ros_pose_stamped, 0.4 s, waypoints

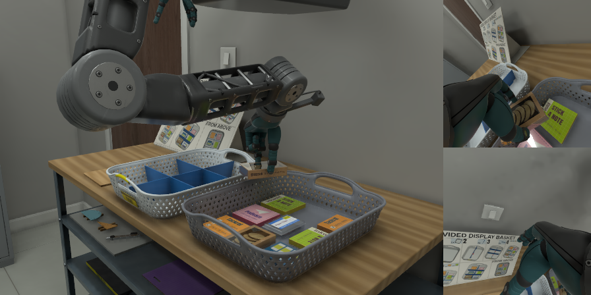R 542 -148 463, 9 2 -100, -54 -84 -7, 96, tips 15 -12 123, 21 106 124, 4 106 125, -13 107 122. L 28 -32 117, -1 1 -100, -91 41 1, 36, tips 15 -13 124, 15 -82 125, 6 -44 63, -10 -43 56. Base. Camera -530 591 367, 73 -64 -25, -66 -75 0
right_pose: {position: {x: 0.5425, y: -0.1477, z: 0.4627}, orientation: {x: -0.957, y: 0.285, z: -0.042, w: 0.022}}
right_gripper: {position: 0.0960}
right_thumb: {thumb_x: 0.0149, thumb_y: -0.0120, thumb_z: 0.1231}
right_index: {index_x: 0.0211, index_y: 0.1056, index_z: 0.1242}
right_middle: {middle_x: 0.0039, middle_y: 0.1063, middle_z: 0.1253}
right_ring: {ring_x: -0.0126, ring_y: 0.1067, ring_z: 0.1216}
left_pose: {position: {x: 0.0284, y: -0.0322, z: 0.1166}, orientation: {x: -0.543, y: 0.840, z: 0.006, w: 0.001}}
left_gripper: {position: 0.0357}
left_thumb: {thumb_x: 0.0154, thumb_y: -0.0127, thumb_z: 0.1243}
left_index: {index_x: 0.0147, index_y: -0.0823, index_z: 0.1254}
left_middle: {middle_x: 0.0062, middle_y: -0.0445, middle_z: 0.0631}
left_ring: {ring_x: -0.0100, ring_y: -0.0426, ring_z: 0.0561}
base: {forward: 0.0000, left: 0.0000, turn_left: 0.000}

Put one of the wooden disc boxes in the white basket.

right_pose: {position: {x: 0.5425, y: -0.1477, z: 0.4629}, orientation: {x: -0.957, y: 0.285, z: -0.041, w: 0.022}}
left_pose: {position: {x: 0.1365, y: 0.0306, z: 0.1180}, orientation: {x: -0.348, y: 0.937, z: 0.003, w: 0.002}}
left_gripper: {position: 0.0204}
left_thumb: {thumb_x: 0.0157, thumb_y: -0.0262, thumb_z: 0.1231}
left_index: {index_x: 0.0162, index_y: -0.0671, index_z: 0.1234}
left_ring: {ring_x: -0.0100, ring_y: -0.0426, ring_z: 0.0560}
base: {forward: -0.0002, left: 0.0000, turn_left: 0.000}
